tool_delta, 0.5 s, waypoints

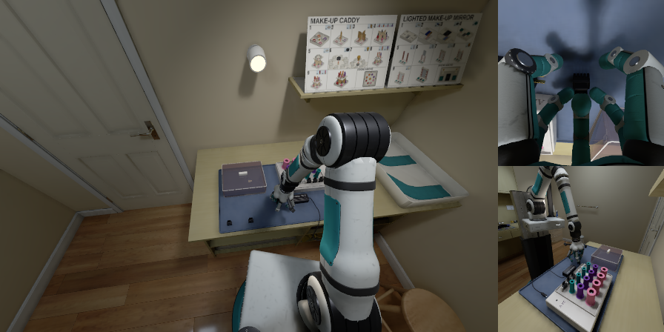R 171 821 456, -3 99 13, -79 -11 61, 44, tips 0 -49 147, 47 -15 146, 12 17 147, 12 -17 99, -17 -5 146. Base. Camera 868, 0 76 65, 100 0 0

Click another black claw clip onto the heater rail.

R500500500500500500481t500500500i500500500m486484488r500500500l520506489 B500500500
